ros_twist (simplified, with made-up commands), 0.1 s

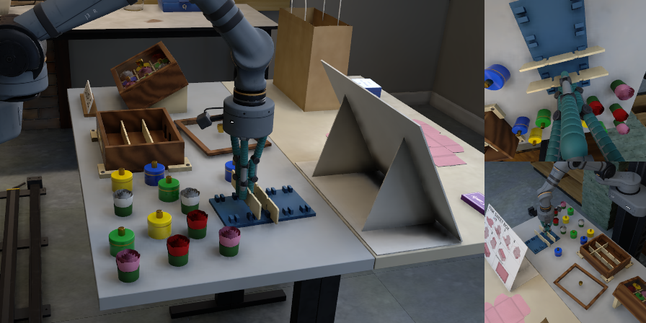R 586 -146 849, 0 0 -100, 56 -83 0, 9. Base. Camera 231 -1197 1435, 28 86 -42, 96 -29 5

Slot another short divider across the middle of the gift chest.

twist: {linear: {x: -0.011, y: 0.017, z: 0.183}, angular: {x: 0.00, y: 0.00, z: 0.00}}
gripper: {position: 0.000}
cmd_vel: {linear: {x: 0.000, y: 0.000}, angular: {z: 0.00}}
